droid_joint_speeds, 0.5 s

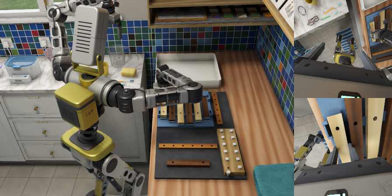R joints 92 49 -99 117 -93 82 34, 384 -176 52, 0 0 -100, 57 -82 0, 32. L joints 156 26 -111 88 147 -105 58, 322 111 427, 0 0 -100, 0 -100 0, 110. Torso joints 403. Base. Camera -727 -1005 1132, 61 52 -60, 62 -78 -6

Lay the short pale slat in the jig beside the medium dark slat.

[-0.04, -0.01, -0.02, -0.01, -0.04, -0.03, 0.00, 1.00, 0.00, 0.00, 0.00, 0.00, 0.00, 0.00, 0.00, 0.00, 0.000, 0.000, 0.000, 0.000]
